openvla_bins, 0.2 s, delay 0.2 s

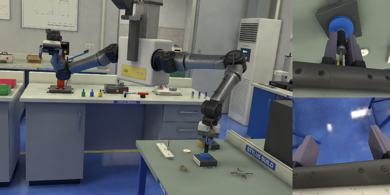R -539 -236 1761, 8 73 -67, -98 -7 -20, 94. L 280 220 1452, -8 97 21, -96 -13 24, 18. Base. Camera 1384, 8 -97 -21

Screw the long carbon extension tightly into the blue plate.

128 128 128 128 128 128 255 128 128 129 135 44 110 88 128 128 128
